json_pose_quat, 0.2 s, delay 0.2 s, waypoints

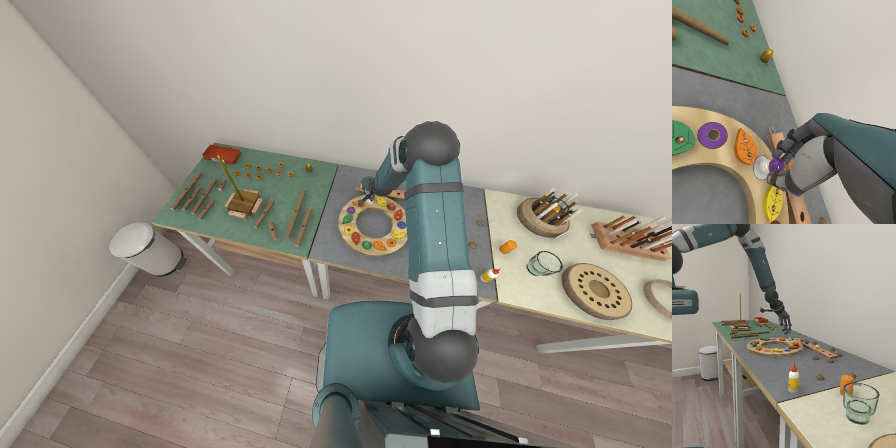R 658 80 81, 10 -20 -98, 92 40 2, 17, tips 14 29 125, 24 60 126, 6 62 125. Base. Camera 9 178 873, 53 4 -85, 7 -100 0
{"arm": {"position": [0.658, 0.080, 0.081], "rotation": [0.097, 0.547, 0.830, -0.054], "gripper": 0.017, "thumb": [0.014, 0.029, 0.125], "index": [0.024, 0.060, 0.126], "middle": [0.006, 0.062, 0.125]}, "base": [0.000, 0.000, 0.000]}

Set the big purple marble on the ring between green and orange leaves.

{"arm": {"position": [0.622, 0.150, 0.063], "rotation": [0.144, 0.435, 0.886, -0.068], "gripper": 0.002, "thumb": [0.016, 0.042, 0.122], "index": [0.023, 0.053, 0.124], "middle": [0.006, 0.057, 0.124]}, "base": [0.000, 0.000, -0.001]}
